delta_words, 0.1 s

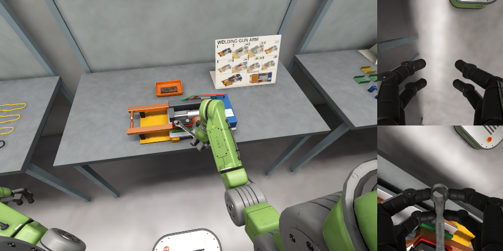R 64 727 417, -7 100 5, -69 -1 -73, 17, tips 20 -17 129, 18 16 130, -18 12 131, -18 -14 130. L -566 661 116, 0 100 0, 16 0 -99, 45, tips 19 31 146, 18 -31 146, -18 -31 147, -18 31 146. Base. Head -9 54. Camera 826, 0 81 58, 100 0 0

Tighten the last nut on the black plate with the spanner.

R left 7 up 1 away 5 tipaway 0 close 15t498515491i504473480m504476480r504524485 L left 1 away 1 open 1i500499500m500499500r500500500 B500500500
